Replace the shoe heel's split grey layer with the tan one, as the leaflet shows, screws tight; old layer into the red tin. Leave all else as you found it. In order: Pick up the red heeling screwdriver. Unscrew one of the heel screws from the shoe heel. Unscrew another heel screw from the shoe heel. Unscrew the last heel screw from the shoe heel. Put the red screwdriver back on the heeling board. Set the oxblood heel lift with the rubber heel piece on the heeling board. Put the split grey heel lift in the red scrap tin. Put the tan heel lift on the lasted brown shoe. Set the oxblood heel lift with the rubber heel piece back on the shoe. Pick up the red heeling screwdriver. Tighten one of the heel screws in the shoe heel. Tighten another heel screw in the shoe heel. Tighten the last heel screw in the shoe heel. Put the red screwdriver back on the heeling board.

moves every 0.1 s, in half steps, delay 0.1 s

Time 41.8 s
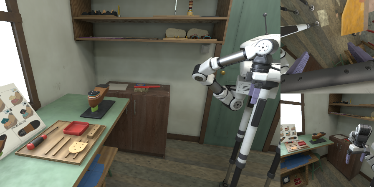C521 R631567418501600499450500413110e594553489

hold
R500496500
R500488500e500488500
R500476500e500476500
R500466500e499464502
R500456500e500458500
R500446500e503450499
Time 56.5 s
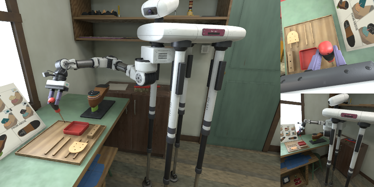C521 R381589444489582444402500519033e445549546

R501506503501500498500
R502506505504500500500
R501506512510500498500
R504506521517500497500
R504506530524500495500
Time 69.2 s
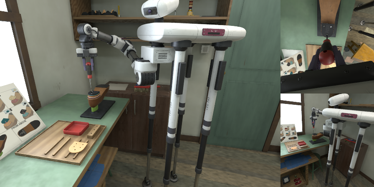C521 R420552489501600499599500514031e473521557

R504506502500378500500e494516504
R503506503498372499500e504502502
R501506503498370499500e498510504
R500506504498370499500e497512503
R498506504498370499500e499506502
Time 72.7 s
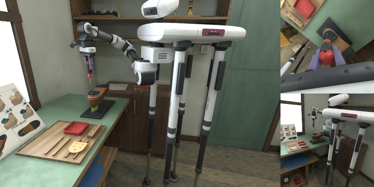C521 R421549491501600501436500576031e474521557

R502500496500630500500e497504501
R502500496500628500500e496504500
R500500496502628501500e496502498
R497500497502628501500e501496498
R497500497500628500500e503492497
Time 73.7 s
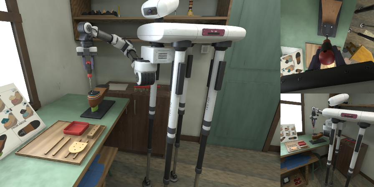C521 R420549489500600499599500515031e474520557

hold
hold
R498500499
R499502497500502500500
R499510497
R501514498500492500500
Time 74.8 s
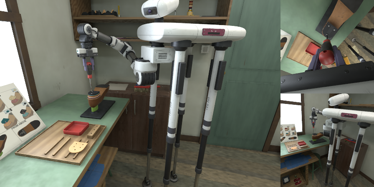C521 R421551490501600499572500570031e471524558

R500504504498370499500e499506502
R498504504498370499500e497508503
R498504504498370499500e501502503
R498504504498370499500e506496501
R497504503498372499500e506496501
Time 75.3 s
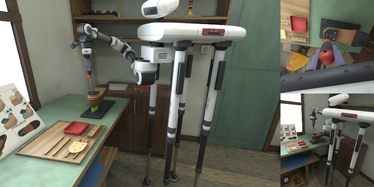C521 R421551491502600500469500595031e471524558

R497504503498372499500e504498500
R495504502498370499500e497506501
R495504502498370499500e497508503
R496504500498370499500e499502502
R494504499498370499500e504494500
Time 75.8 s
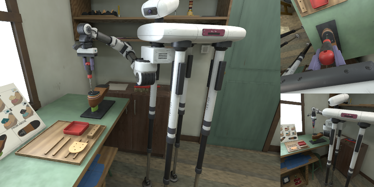C521 R420551491501600501401501514031e471524557

R495504498499370502500e500502500
R495504498498370499500e497506501
R495504496498370499500e499504502
R497504497498370499500e504500502
R498504495497370501500e502502501
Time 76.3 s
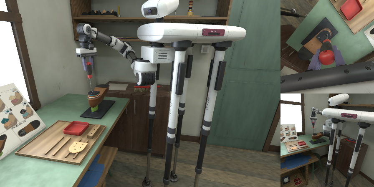C521 R419551491500600501444501417031e471524557

R500502496497370501500e502502501
R500498496498386499500e500500500
R499492497499468502500
R499484502499562502500e515474496
R500486504501618503500e510484498
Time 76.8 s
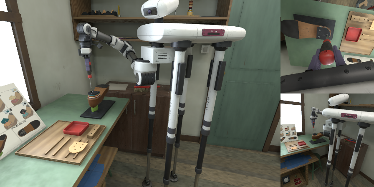C521 R419550490499600500511500401031e472523557

R500494504500628500500e500498500
R501500503500628500500e496506500
R501500503500628500500e497504501
R503500503502628501500e502500501
R505498504502628501500e504496500
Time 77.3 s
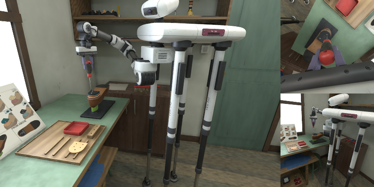C521 R419549491500600501416500445031e473521557

R505498502502628501500e504498502
R504500500501628503500e499504502
R505500498501628503500e497506501
R505500498500630500500e498502499
R503500497500630500500e504494500
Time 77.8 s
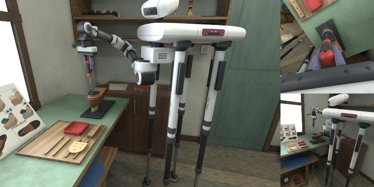C521 R420549491500600501414500551031e473521557

R502500496500630500500e504494500
R502500496502628501500e500500500
R502498496502628501500e497504501
R500500496502628501500e497504501
R500500496501628503500e497504501
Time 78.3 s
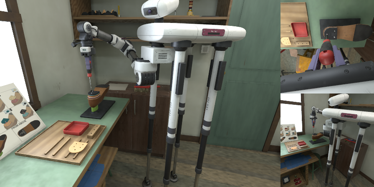C521 R421549490502600500509500600031e473521557

R498500495499628502500e502498501
R497498497500630500500e504494500
R496500498500630500500e501496498
R496500498502620501500e500500500
R498500499500578500500
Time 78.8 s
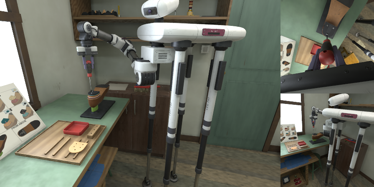C521 R420549489500600498593500536031e473520557

R500500500500534500500
hold
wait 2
R500500500
R500504500
R500510500
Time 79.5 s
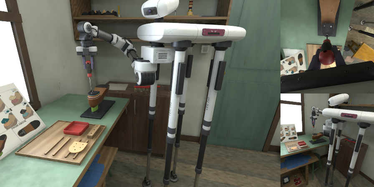C521 R420549489500600498599500512031e474520557

R500516500500492500500
R503512499500450500500
R503506499500404500500e478532505
R502504501500376500500e488520503
R501504503498372499500e501506503
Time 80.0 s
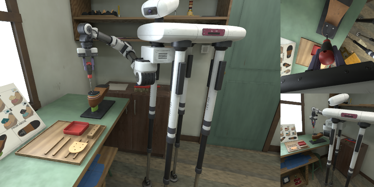C521 R421551489501600499585500552031e471524557

R503504503498370499500e505502502
R500504504498370499500e498510504
R500504504498370499500e497510503
R498504504498370499500e501504503
R498504504498370499500e505498502
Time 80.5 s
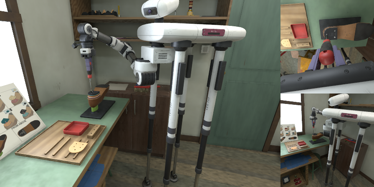C521 R421551490501600500491500600031e471525558

R497504503498370499500e506496501
R495504502498370499500e504498502
R495504502498370499500e502500501
R496504500498370499500e499504502
R494504499498370499500e499506502
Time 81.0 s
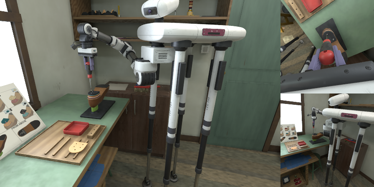C521 R420551491501600502406500535031e472524558

R494504499498370499500e500502500
R495504498498370499500e504498502
R495504496498370499500e504498502
R495504496498370499500e497504501
R498504495498370499500e497508503
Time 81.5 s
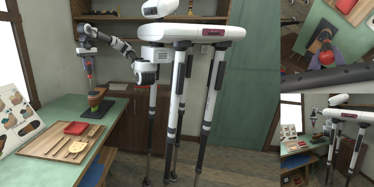C521 R419551491499600502428501431031e472523557

R498504495498370499500e501502503
R500502496498370499500e499504502
R500498496498386499500e496504498
R499492497498468499500
R499484502500562500500e513476495
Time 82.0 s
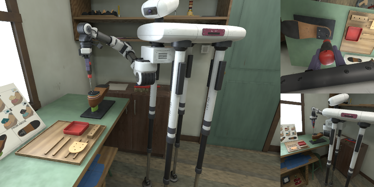C521 R419550490499600500523501403031e471524557

R501486503499616502500e510484498
R500494504499628502500e502500501
R500500504500628500500e504496500
R502500505500628500500e504496500
R505498504502628501500e502500501
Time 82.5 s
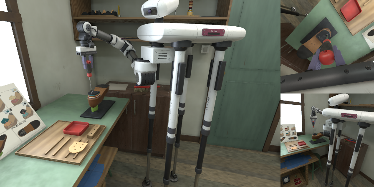C521 R419549491500600501431500428031e473521557

R505500502501628503500e499506502
R504500500500630500500e499504502
R504500500500630500500e502498501
R504500500500628500500e504496500
R503500497502628501500e503496499
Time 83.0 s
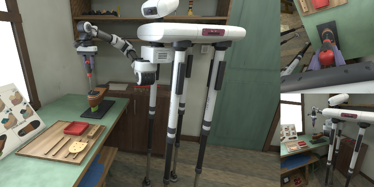C521 R420548491501600501405500531031e473521557

R503500497502628501500e500500500
R502498496502628501500e497502501
R502500496501628503500e497504501
R502500496501630503500e497504501
R502500496500630500500e497504501
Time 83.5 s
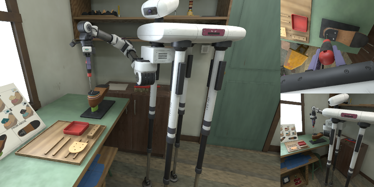C521 R421549490501600500486500599031e473521557

R500500496500628500500e496502498
R498500495500628500500e501496498
R497500497502628501500e504494500
R496498498502630501500e501496498
R496498498502622501500e498498499
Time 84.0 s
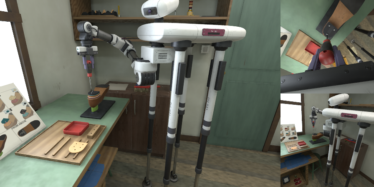C521 R421549489501600499583500556031e473520557

R496500498500580500500
hold
R500500500500506500500
hold
hold
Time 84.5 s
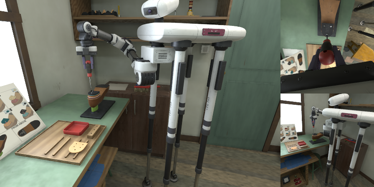C521 R420549489500600499599500512031e473520556

R500502500
R500504500
R502510501
R502514501500492500500
R502512501500450500500
R504506502498404499500e484530506
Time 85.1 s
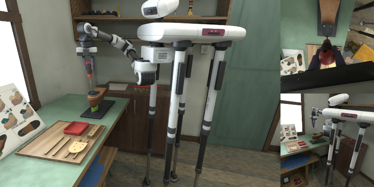C521 R420550489500600499599500514031e474520557

R503504503498378499500e494518504
R503504503498372499500e500510504
R503504503498372499500e501506503
R500504504498370499500e501504503
R500504504498370499500e504500502
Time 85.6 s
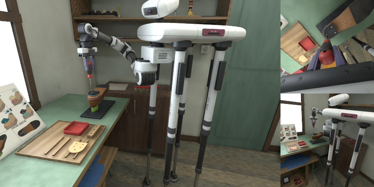C521 R421550490501600500545500590031e471525558

R498504504498370499500e502500501
R498504504498372499500e504498502
R497504503498372499500e500502500
R497504503498370499500e500502500
R495504502498370499500e498502499
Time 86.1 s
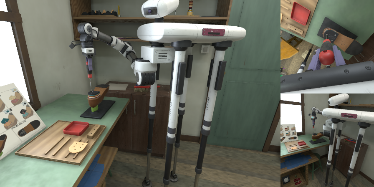C521 R421550491501600501439500579031e472524558

R495504502499370497500e500500500
R496504500499370497500e500500500
R496504498498370499500e502498501
R496504498498370499500e500500500
R495504498499370497500e500500500
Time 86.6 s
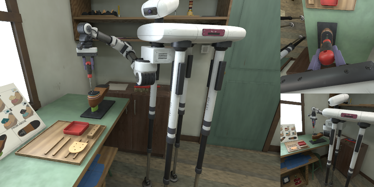C521 R420550491500600501402500480031e472524557

R495504496499370497500e498500499
R498504495500372500500e496504500
R500504496498372499500e497504501
R500502496498370499500e502500501
R500498496499386497500e496502498
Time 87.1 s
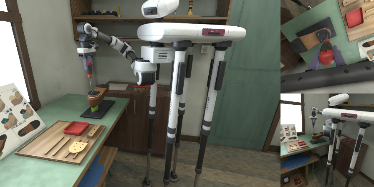C521 R419550490499600501475501403031e471524557

R499492497500470500500
R499486502500562500500e511480496
R500486504499616502500e512480497
R502494505500628500500e507492499
R502498505500628500500e503498499
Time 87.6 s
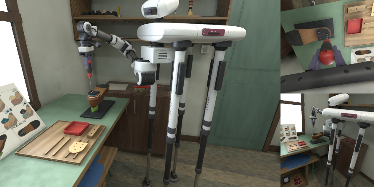C521 R419548490499600501479500402031e472521557

R503500503502628501500e497504501
R503498503502628501500e497504501
R504500502502628501500e499502502
R504500502500628500500e505498502
R504500500499628502500e505498502
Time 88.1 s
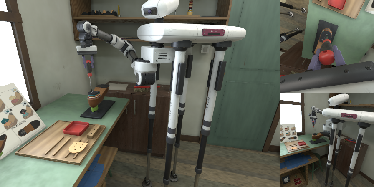C521 R420548491500600501403501476031e473521557

R504500500501630503500e504500502
R505500498502630501500e500502500
R503500497500628500500e497504501
R502498496500628500500e497504501
R502498496502628501500e502498501
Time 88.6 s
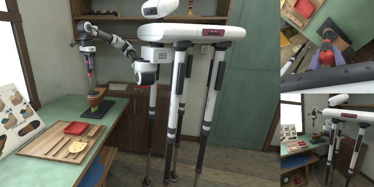C521 R421548491501600500436501577031e473521557

R502500495502630501500e505492498
R500500496502630501500e504494500
R500500496500628500500e500500500
R497500497499628502500e497504501
R497500497501628503500e496504500
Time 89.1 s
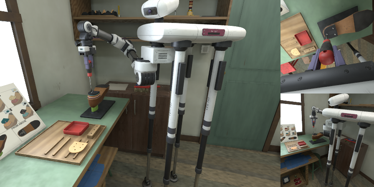C521 R421548490501600499541500591031e474520557

R497500497502630501500e496500498
R497500497500620500500e498500499
R496500498500580500500
hold
R500498500500506500500
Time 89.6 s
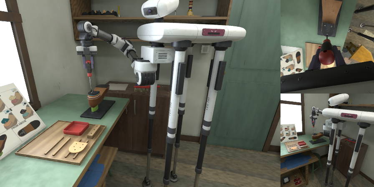C521 R420548489500600499599501515031e473520557

Re497506501
hold
hold
hold
R502502501
R503506503
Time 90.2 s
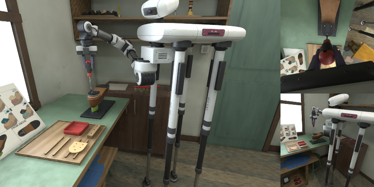C521 R420548489500600499599501513031e473520557

R501512503
R502516501500492500500
R503512499500454500500e489518504
R502506501501410498500e486518502
R501504503501382498500e491510500
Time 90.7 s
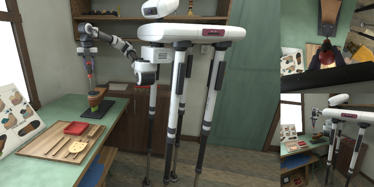C521 R421550490499600499597501524031e473523558

R501504503501376498500e503502503
R503504503500374500500e508496501
R502504505500374500500e501504503
R500504504498374499500e499506502
R498504505499374497500e499504502
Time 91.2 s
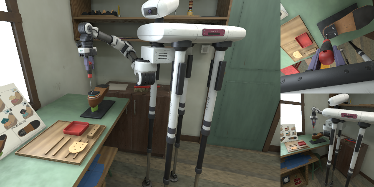C521 R421550490500600500528500596031e472523558

R498504504501374498500e504496500
R498504504500376500500e506494501
R497504503498376499500e504500502
R497504503499374497500e499504502
R495504502499374497500e494506499
